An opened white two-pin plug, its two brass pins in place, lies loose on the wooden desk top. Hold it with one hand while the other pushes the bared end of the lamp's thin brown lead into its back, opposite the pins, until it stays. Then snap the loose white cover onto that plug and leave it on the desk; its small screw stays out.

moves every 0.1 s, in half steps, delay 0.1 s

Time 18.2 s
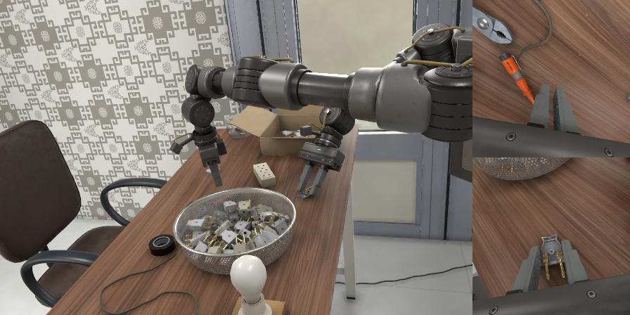C524 R521646502449571452432500573030e617571538 L463640518509600499500501600008e498559473

L484494462500570500500e484468472
L484492465502570499500e487478477
L484494465500570500500
L482494466500568500500
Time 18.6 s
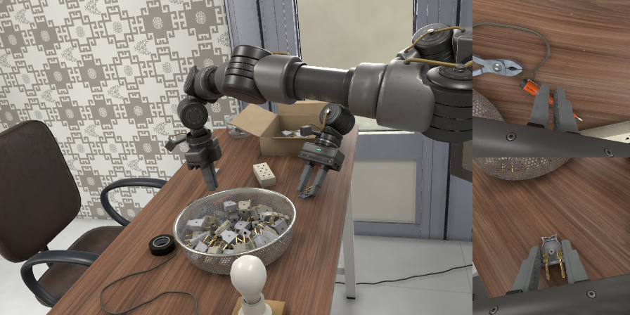C524 R521646502449571452432500573030e617571538 L459639510508600495550500587008e495554468

L485496471500560500500
L489496476500550500500
L492496481500534500500e494496487
L496496491500516500500e496504493
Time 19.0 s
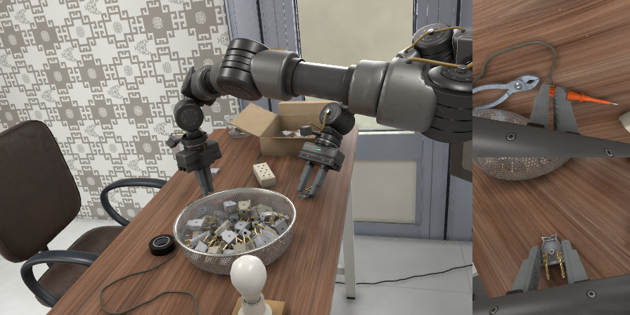C524 R521646502449571452432500573030e617571538 L456638505506600492578500563008e493551465

hold
hold
L501500502
hold
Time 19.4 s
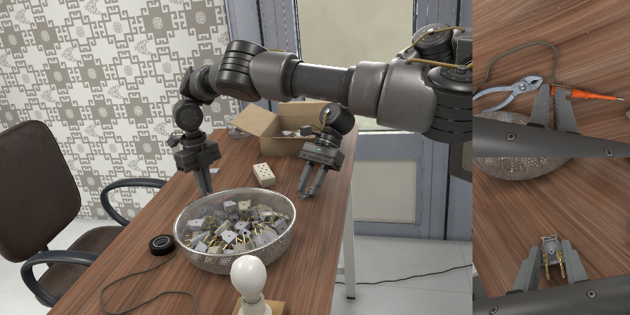C524 R521646502449571452432500573030e617571538 L456638504506600492579500561008e493552464

L501502502
L499506503500502500500
L498508504
L497510502
